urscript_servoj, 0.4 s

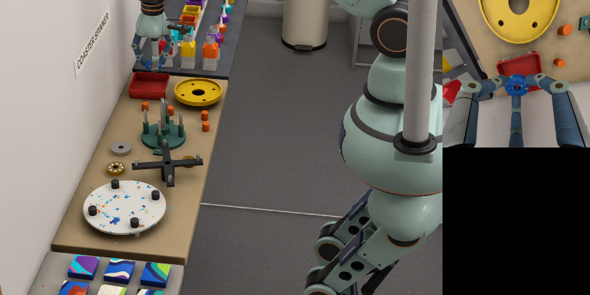R joints 9 50 70 2 53 -66, 607 -98 884, 1 1 -100, 57 82 1, 36, tips 0 -25 146, 23 13 146, -23 13 146. Torso joints 291. Base. Camera -41 1542 1840, 22 -79 -57, -96 -28 2
servoj([0.1585, 0.8721, 1.2200, 0.0337, 0.9266, -1.1457])
rq_move(190)
set_thumb([0.000, -0.025, 0.146])
set_index([0.023, 0.013, 0.146])
set_middle([-0.023, 0.013, 0.146])
set_torso([0.291])
set_base([0.000, 0.000, 0.0000])

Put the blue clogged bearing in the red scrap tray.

servoj([0.1583, 0.8858, 1.2194, 0.0310, 0.9078, -1.1435])
rq_move(216)
set_thumb([0.000, -0.013, 0.141])
set_index([0.009, 0.005, 0.139])
set_middle([-0.008, 0.005, 0.140])
